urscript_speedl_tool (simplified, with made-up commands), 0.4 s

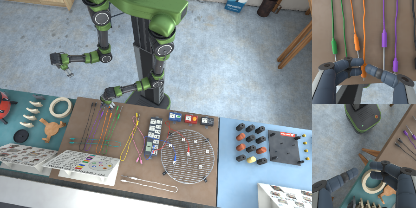R -694 1372 884, 21 97 -14, 48 -23 -85, 23, tips 0 -20 130, 12 20 131, -12 19 130. L -389 1502 639, 4 98 -21, -91 12 39, 3, tips 0 11 126, 12 -9 130, -12 -10 130. Base. Camera 2389, 0 91 41, 100 0 0

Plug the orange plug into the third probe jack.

right: speedl(in_tool([0.001, 0.000, 0.000, 0.00, 0.00, 0.00]), a=5)
right: rq_move(209)
right: set_thumb([0.000, 0.000, 0.000])
right: set_index([0.000, 0.000, 0.000])
right: set_middle([0.000, 0.000, 0.000])
left: speedl(in_tool([0.062, -0.147, -0.006, 0.55, 0.97, 1.49]), a=5)
left: rq_move(255)
left: set_thumb([0.000, 0.000, 0.000])
left: set_index([0.000, 0.000, 0.000])
left: set_middle([0.000, 0.000, 0.000])
set_base([0.000, 0.000, 0.000])
